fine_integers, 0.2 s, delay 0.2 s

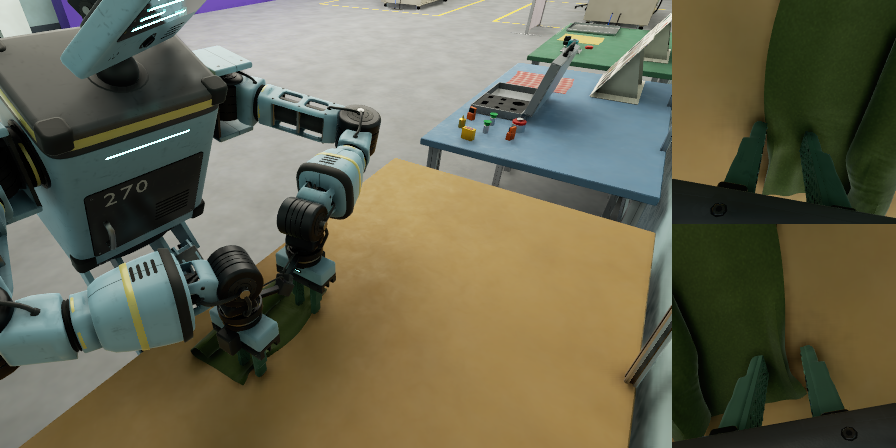R 503 -75 813, 1 0 -100, 99 10 1, 30. L 477 93 813, 0 0 -100, -99 -11 0, 30. Base. Camera 915 -318 1438, -54 61 -58, 76 66 -1
50347,-7504,81332,21051,23292,94,2981,47674,9350,81331,23369,-20954,64,3042,0,0,0

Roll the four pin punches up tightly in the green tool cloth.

50207,-7493,81029,21051,23292,94,1284,47531,9324,81129,23374,-20964,-50,1525,5,-7,0
